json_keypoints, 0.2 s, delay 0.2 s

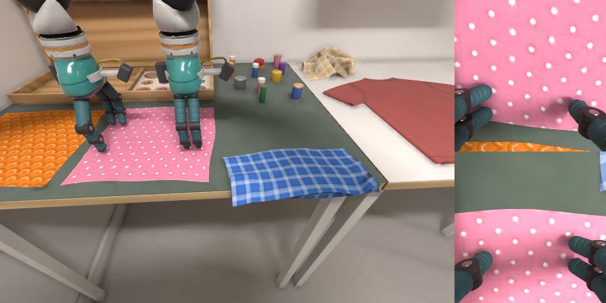R 535 48 24, 1 -1 -100, -100 -1 -1, 71, tips 0 -45 146, 12 44 147, -12 44 147. L 539 224 22, 0 1 -100, -100 -1 0, 72, tips 0 45 145, 12 -44 147, -12 -44 146. Base. Head -3 42. Camera 191 -5 264, 74 -4 -67, -5 -100 0
{"right": {"points": [534.6, 49.3, 144.0, 581.1, 48.4, 24.3, 489.8, 47.5, 23.7], "thumb": [0.0, -44.7, 145.5], "index": [11.5, 43.6, 146.6], "middle": [-11.5, 43.7, 146.8]}, "left": {"points": [538.5, 223.2, 142.4, 492.9, 223.5, 22.4, 584.5, 224.8, 22.5], "thumb": [0.0, 44.9, 145.4], "index": [11.5, -43.8, 146.6], "middle": [-11.5, -43.8, 146.5]}, "base": [0.0, 0.0, 0.000], "head": [-0.053, 0.733]}

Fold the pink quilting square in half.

{"right": {"points": [534.4, 49.6, 137.4, 581.2, 48.7, 17.7, 489.4, 47.8, 17.0], "thumb": [0.0, -45.5, 145.4], "index": [11.5, 44.0, 146.6], "middle": [-11.5, 44.1, 146.8]}, "left": {"points": [538.2, 223.9, 135.5, 492.4, 224.2, 15.4, 584.5, 225.5, 15.7], "thumb": [0.0, 45.4, 145.3], "index": [11.5, -44.3, 146.6], "middle": [-11.5, -44.2, 146.5]}, "base": [0.1, 0.0, 0.000]}
